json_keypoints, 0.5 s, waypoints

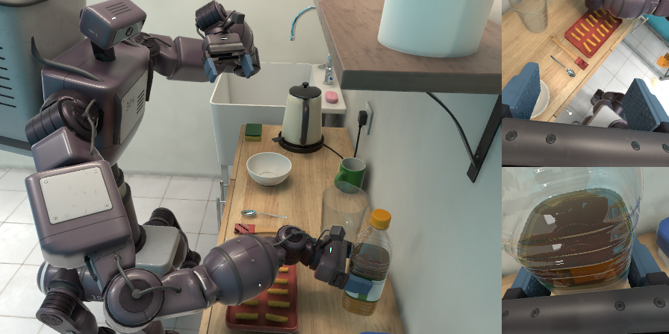R 775 -329 109, 96 -19 -19, -20 -98 0, 76. L 444 47 408, 38 -67 -64, -84 -54 7, 94. Camera 566 -884 761, -6 82 -57, 100 8 0
{"right": {"points": [659.6, -306.2, 131.9, 784.4, -282.5, 108.7, 765.6, -376.3, 108.7]}, "left": {"points": [398.6, 127.8, 485.0, 396.0, 16.7, 412.2, 491.8, 78.0, 404.5]}}

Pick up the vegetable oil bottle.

{"right": {"points": [655.5, -304.2, 149.0, 779.4, -285.3, 125.6, 762.4, -369.7, 125.8]}, "left": {"points": [414.2, 110.2, 483.5, 418.1, 12.6, 401.0, 497.4, 50.4, 407.0]}}
